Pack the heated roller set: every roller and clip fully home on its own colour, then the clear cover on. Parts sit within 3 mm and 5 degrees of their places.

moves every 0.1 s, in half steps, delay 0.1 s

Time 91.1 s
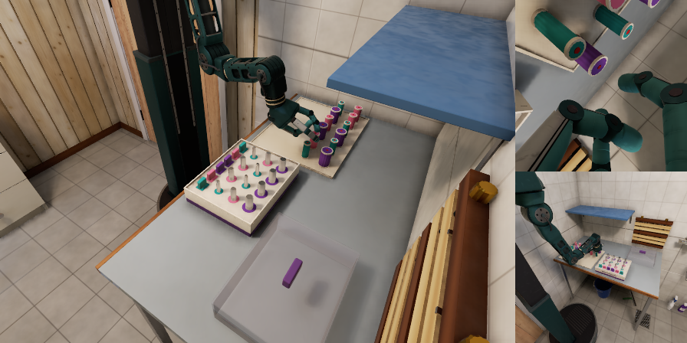C543 R551630428580558484557419488042t500530606i525515652m474515652e470593483

B528501529
B514501513
R490494503
hold
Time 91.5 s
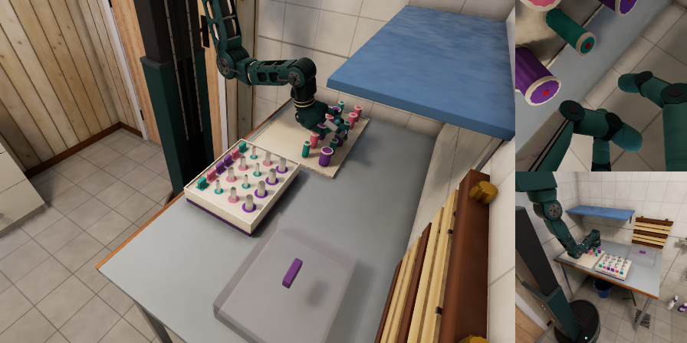C543 R569630431581559492558419493042t500530606i525515652m474515652e483593478

hold
hold
R505504498
hold
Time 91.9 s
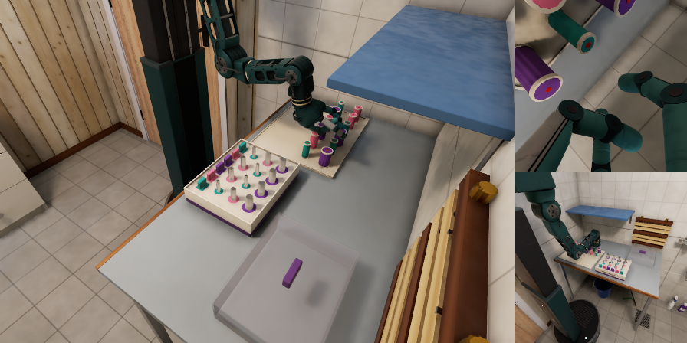C543 R567629431581558491558419493042t500530606i525515652m474515652e482593478

hold
hold
R493498502501506498500t500496508i494497500m506497500 B500500500
R490498503503514497500t500462540i497498500m503498500
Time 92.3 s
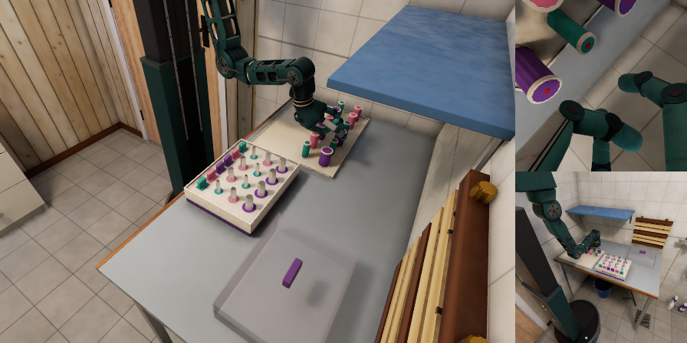C543 R568629431581558491558419493042t500529607i525515652m475515652e482593478

R485500505506526496500t500445543i500500501m500500501
R483498506509540495500t500453530i502501500m498501500
R480498507512554492500t500474510i502501500
R481496510515562489500
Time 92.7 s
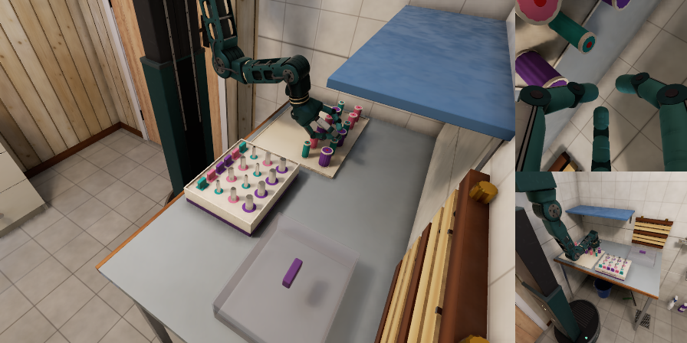C543 R565629431580557479553418480032t500481650i523513653m476514653e478595482

R481498510518566488500
R484498507518566488500
R485500505520568486500
R488498504521568485500
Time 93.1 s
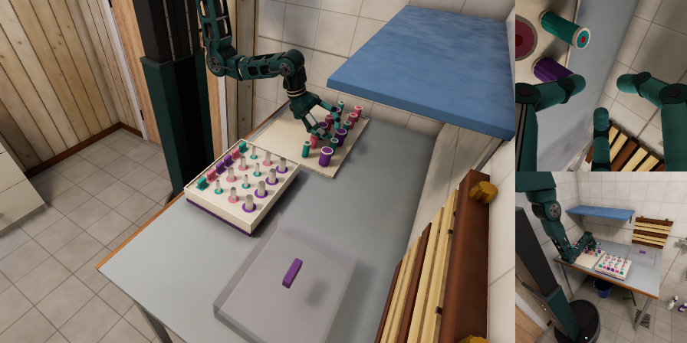C543 R561628433567555450530418451039t500472652i524514652m476514652e473596488

R488498504523566485500
R488498504523566485500
R489498502523566485500
R488498504526566484500
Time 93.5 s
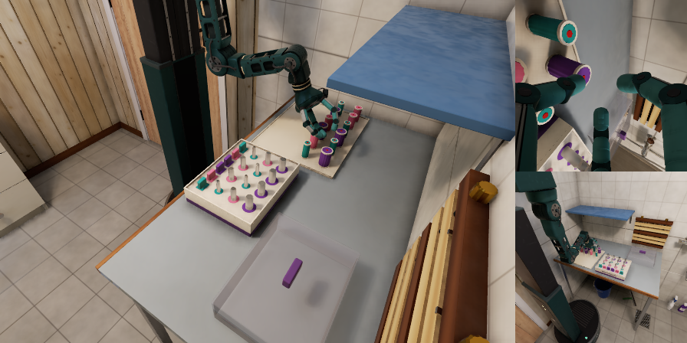C543 R557628433541559430487428432039t500472652i524514652m476514652e474596489

R489498502528564483500
R489498500528564483500
R489498502528564483500
R489498502529562481500
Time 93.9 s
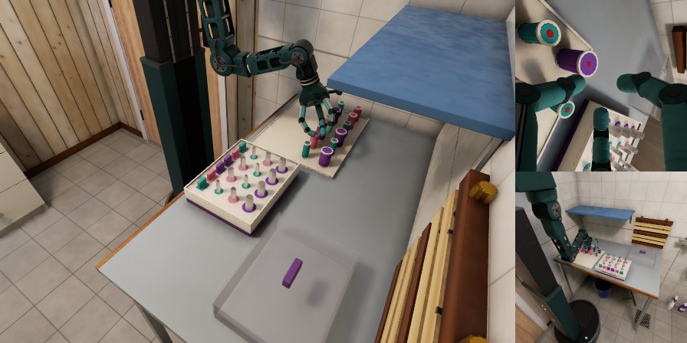C543 R554628433518568429452443433039t500472652i524514652m476514652e477596488

R489500502531562482500
R487502499533562483500
R487502499533562481500
R486504499533560481500
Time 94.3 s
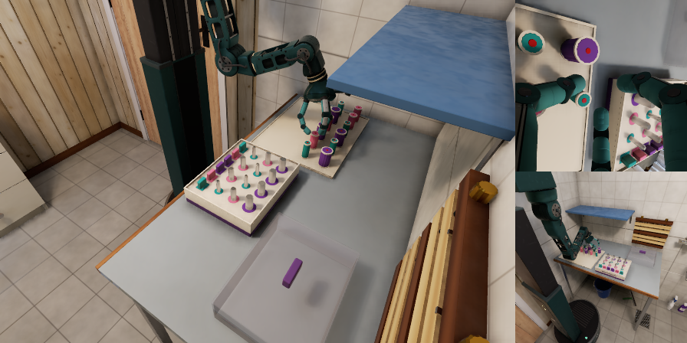C543 R551628434498581442419464453039t500472652i524514652m476514652e482595486

R486506499534560479500
R486508499534558479500
R487510499535556482500
R488512497533552481500
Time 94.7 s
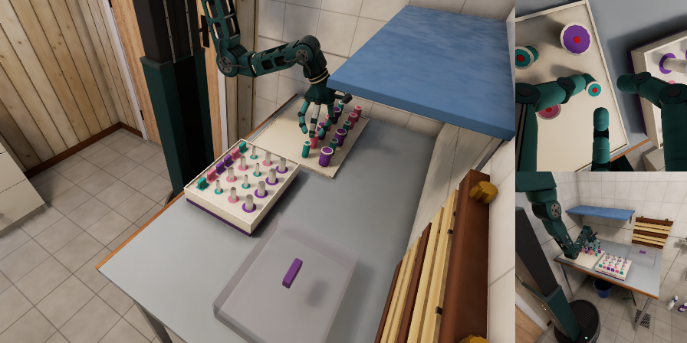C543 R548630434491595470401488491039t500472652i524514652m476514652e483594482

R490516498531546482500
R492518499527538485500
R496516499521530489500
R498516499516524491500
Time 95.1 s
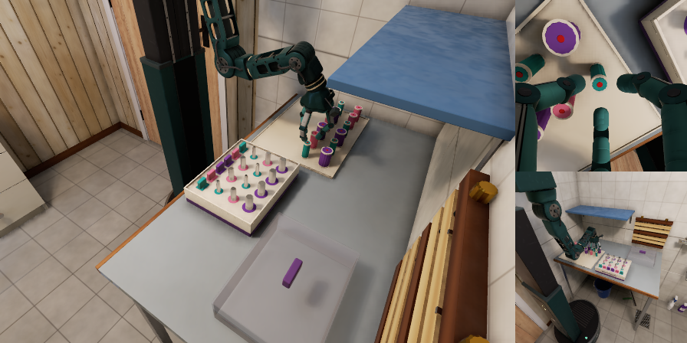C543 R546633435497600494402498521039t500472652i524514652m476514652e481594481

R498514499509514495500
R498514499503506497500
hold
hold
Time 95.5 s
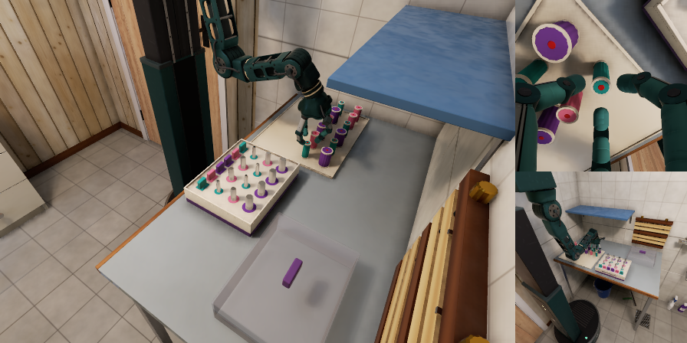C543 R546636435500600500405500530039t500472652i524514652m476514652e480594481

R500500500
hold
R500502500t500502500i498499500m502499500
R502514501t500508500i493496500m507496500
R503526499t500511500i490494500m510494500
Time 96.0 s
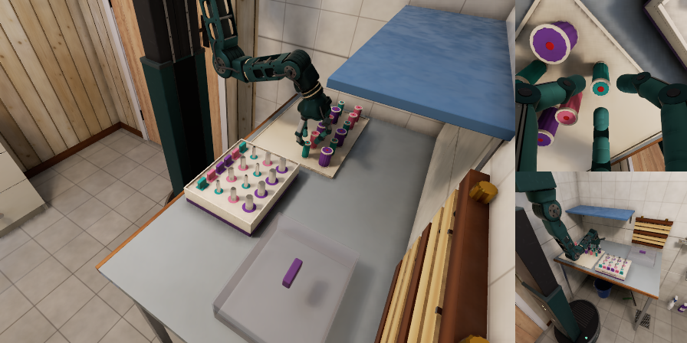C543 R546638435500600500405500530034t500475652i522513653m478513652e480594481

R500528500t500502500i496498499m503498499
R500518500t500510495i486492493m514492493
R500508500t500504500i497498500m504498500
Rt500506498i493496497m507496497
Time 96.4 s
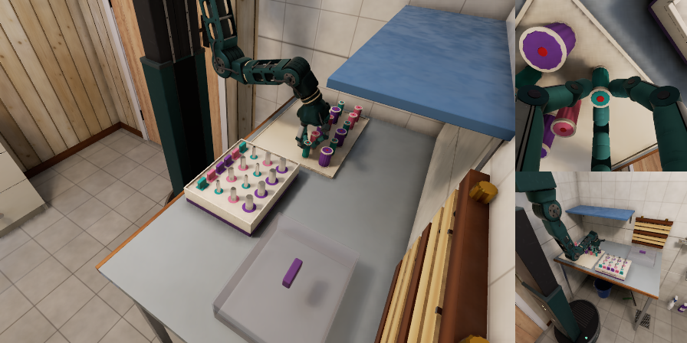C543 R546642435500600500405500530019t500482651i515508651m485509651e479595482

R500502500t500515493i482490489m518490489
Rt500522487i472484479m528484479
Rt500521488i474485482m526485482
R500498500m526485482
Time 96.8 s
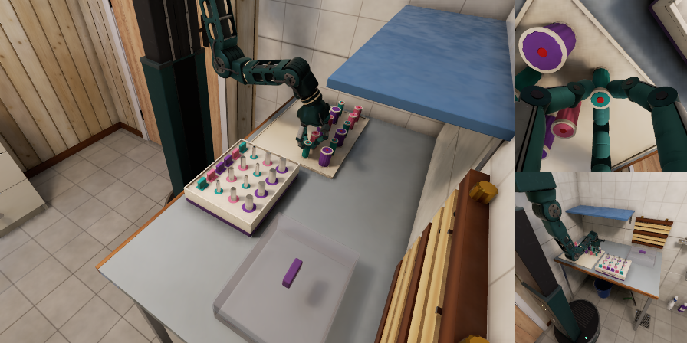C543 R546642435500600500405500530016t500483651i513508650m486508651e479595482

R500486500t500521488i474485482m527485481
R498472499i474485481
R494454493500502500500
R485440488
